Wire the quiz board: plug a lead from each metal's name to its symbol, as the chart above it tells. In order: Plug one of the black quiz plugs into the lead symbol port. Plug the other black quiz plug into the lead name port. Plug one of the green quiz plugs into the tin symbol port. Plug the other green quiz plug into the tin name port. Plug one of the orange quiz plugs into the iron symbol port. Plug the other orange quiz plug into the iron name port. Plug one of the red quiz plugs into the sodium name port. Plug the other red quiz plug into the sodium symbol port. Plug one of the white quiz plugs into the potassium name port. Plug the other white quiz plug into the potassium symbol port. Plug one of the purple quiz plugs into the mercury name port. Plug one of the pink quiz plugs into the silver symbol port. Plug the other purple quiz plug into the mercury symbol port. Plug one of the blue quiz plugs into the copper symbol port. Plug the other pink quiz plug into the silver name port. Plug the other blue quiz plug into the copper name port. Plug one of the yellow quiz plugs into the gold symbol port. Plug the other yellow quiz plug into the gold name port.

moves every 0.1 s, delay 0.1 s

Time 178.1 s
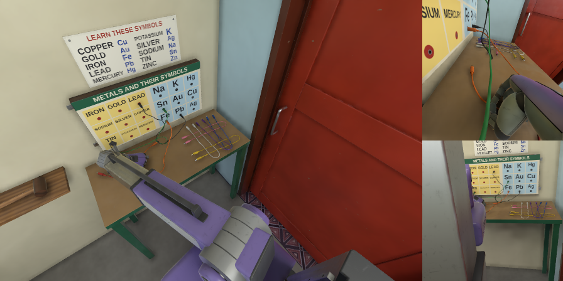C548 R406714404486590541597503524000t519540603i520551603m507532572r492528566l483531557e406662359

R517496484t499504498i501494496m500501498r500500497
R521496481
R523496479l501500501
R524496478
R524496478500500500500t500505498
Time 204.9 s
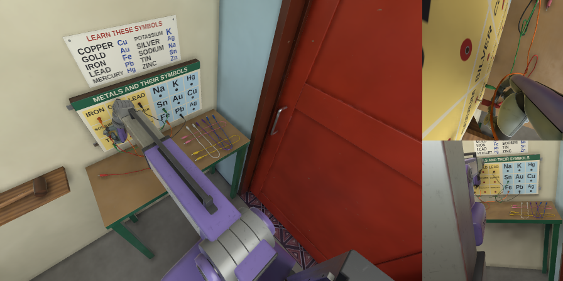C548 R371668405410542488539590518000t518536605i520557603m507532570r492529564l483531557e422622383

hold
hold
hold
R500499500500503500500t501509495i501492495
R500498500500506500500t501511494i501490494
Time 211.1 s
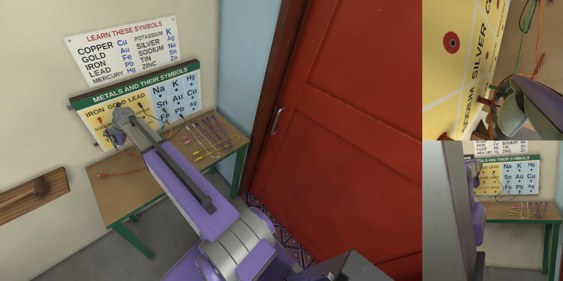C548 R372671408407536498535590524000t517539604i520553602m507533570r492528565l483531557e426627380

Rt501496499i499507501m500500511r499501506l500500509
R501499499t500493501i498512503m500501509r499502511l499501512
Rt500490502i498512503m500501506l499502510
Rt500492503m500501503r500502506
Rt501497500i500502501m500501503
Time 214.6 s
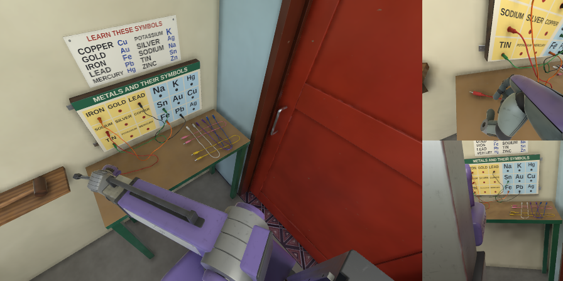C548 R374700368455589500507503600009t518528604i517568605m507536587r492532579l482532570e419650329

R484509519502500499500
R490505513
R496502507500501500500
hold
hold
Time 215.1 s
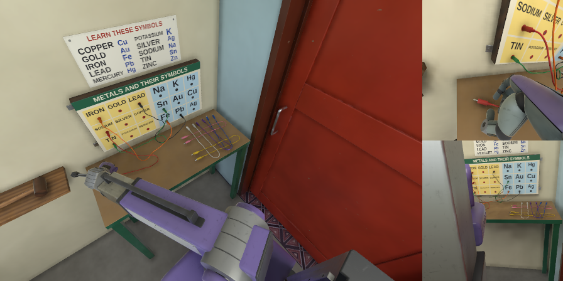C548 R369704373457590502508501600009t518528604i517568605m507536587r492532579l482532570e413653333

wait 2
R496504506499499501500
R491510511497498501500t500502500i501497499m500499499r500499498l501500499
R488514516496498501500t500501501i500499500m499500500r500500499l501500500
R489514515496498501500t500502500i501497499m500500499
R493514510t499500500i500501500m500500501l500500501
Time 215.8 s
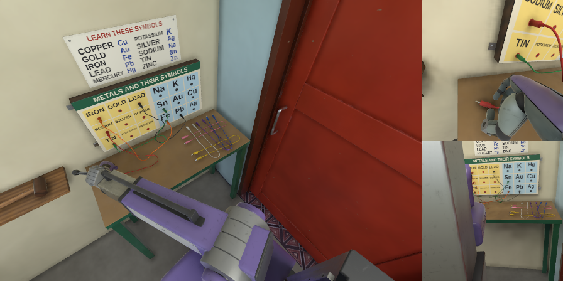C548 R365708378456590498505505600007t518529604i518566605m506536586r492531578l482532570e410656340

R498514504
R501513501t500499500m500500501
R501512500
R501511500
R501508500
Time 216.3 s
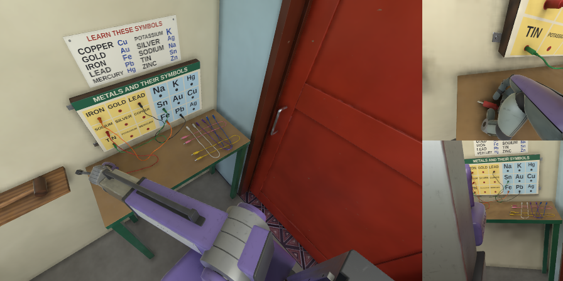C548 R363714379455589496505506600007t518529604i518567604m506536587r492532578l482532570e409662341

R501506499i499500501
R501505499t500503500i499499502
Rt500505500i499498502
hold
Ri500498502
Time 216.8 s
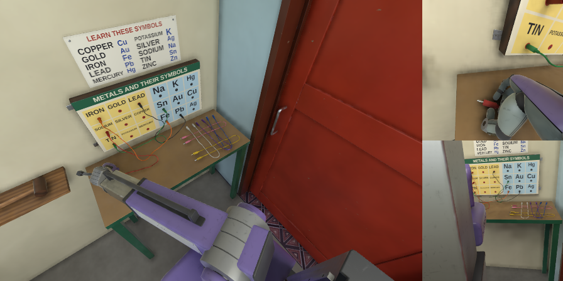C548 R359719384455589497506506600003t518532604i519564602m506536587r492532578l482532570e403666345

Ri500498502
Rt499502501i500498502
Rt499503501i500497502
Rt499504500i500497501
Rt499504500i500497501
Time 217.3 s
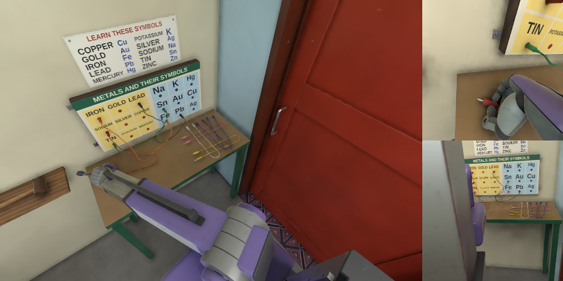C548 R359719383455589497506506600000t519534604i519559603m506536587r492532578l482532570e403666345

Rt499501499i500499500m500500499
Rt499505498i500496499m500499497r500499497l501500498
Rt500509496i501493497m500498496r500499496l502499496
Ri501493497m500498496r500499496
Ri501493497m500498496r500499496l502499496
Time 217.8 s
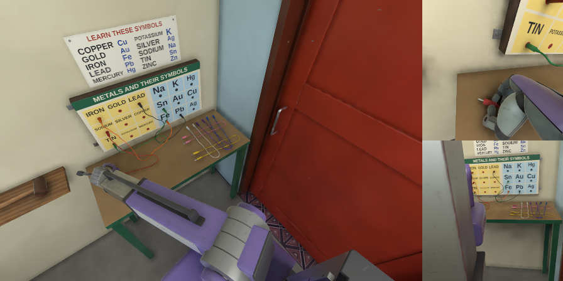C548 R362714379455589496505507600000t519536603i519557602m507535584r492531576l483532568e407661341

Rt499509496m500498496r500499496l501499496
Rm500498496r500499496
Rm500499496r500499496l501499496
Rm500499496r500499496l501500496
R501501501m500499496r500499496
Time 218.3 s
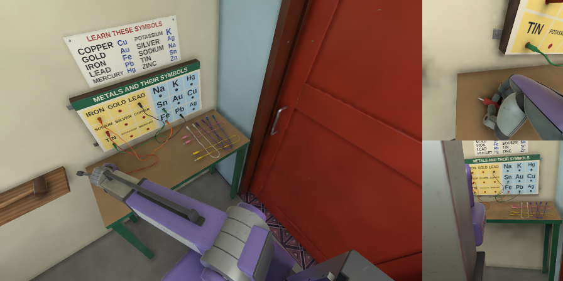C548 R362714379455589496505506600000t519537603i519558602m507532578r492529570l484530561e407661341

R501498501m500499496r500499496
R500494501m500499496r500499496l500500498
R500491501
R501487500t500505497i501495498m500500497r500500496l500501498
R503486499t501503498i501497499m500501498
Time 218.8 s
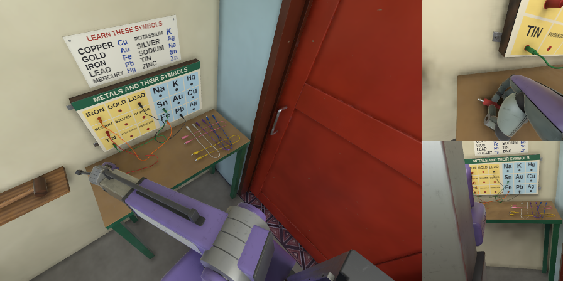C548 R364712379455589496505507600000t518537604i519558603m507531573r492528566l483530557e409660341

R507486494l501501501
R512488489m500501500r499501499
R519486484499500501500t500503498i500496498
R525484483498501501500
R530481486496504501500
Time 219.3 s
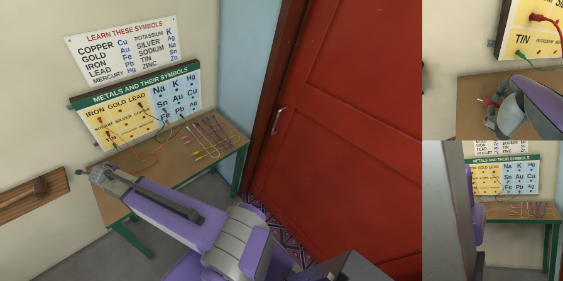C548 R370706374455589495505508600000t519537604i519558604m507532572r492529565l483531557e416654336

R533480492494506500500m500500501l500500502
R534480499492509501500t500505497i501495497m500500499r500500498l500500501
R534480504490511501500i501494497
R533481509490512501500t500506496i501493496l501500500
R532480511490511501500t501507496m500500499
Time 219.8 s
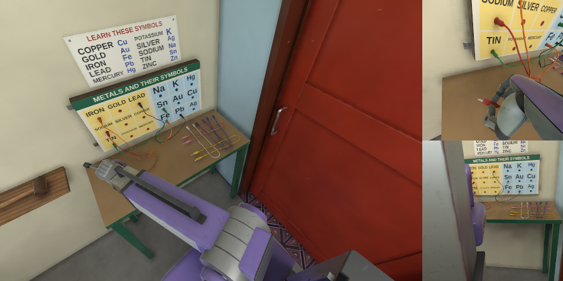C548 R385697373452587491519520596000t518537604i519558604m507532571r492529565l483531557e428643336

R532481514491511501500t501508495i502492495l501500500
R532481515491511502500r500500498
R531482516492511502500t500509495i502491495
R531482517492511502500t500508496i501493496
R530482518492511502500t500505498i500495498m500500499
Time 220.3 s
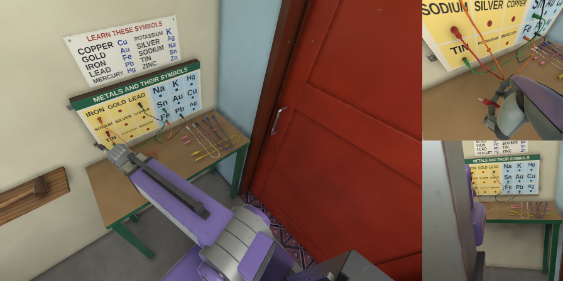C548 R400688380447584488535535587000t519537604i520557603m507532570r492529564l483531557e439634344

R530482519492511502500t500506496i500495497
R529482519493511503500t500506497i500495498
R530481519493510503500t500505498i500496498m500500501
R529482519493510503500i501496498m500500502r499500499l501500502
R529482520493510503500
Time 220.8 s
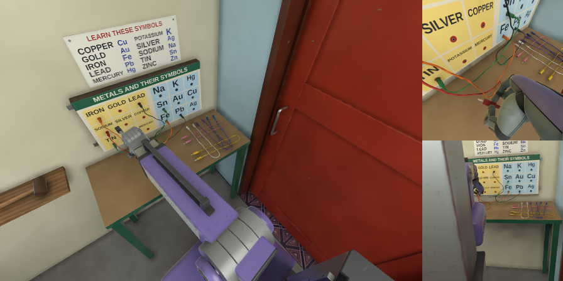C548 R414679389441580487548547574000t518536605i519558604m507532570r492529564l483531557e449626354

R529482520494510504500t501505497m500500502
R529481521494509504500
R528481521494509504500
R527481521493509504500
R527481521493509504500
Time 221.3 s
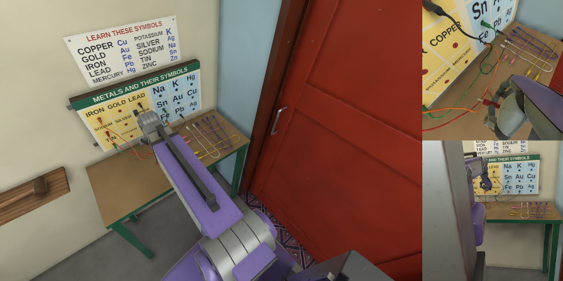C548 R419672399434574490556558560000t519536604i519558604m507532572r492529565l483531557e452620363

R527481521493508504500
R526481522493508505500
R525481523493508505500
R525481524493508505500
R524481524493507505500
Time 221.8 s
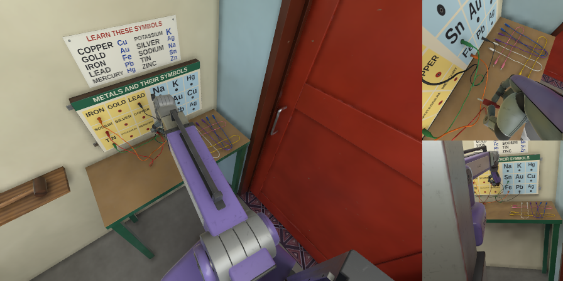C548 R431663409427568491558569544000t519536604i519558604m507532572r492529565l483531557e463612375

R522480525494506505500
R520480527494505505500
R517481528496505504500
R514482530498504503500
R510483532499503502500i501495497r500501499
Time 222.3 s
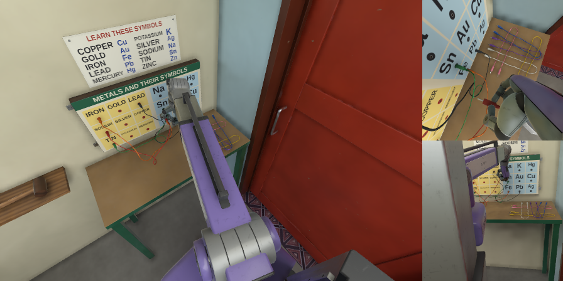C548 R440653422421561492556576533000t519536604i519558604m507532572r492529565l483531557e472605390

R505485534500502501500
R498487535501502501500
R493489534
R489492530
R489495525t501506497i501494497m500500499
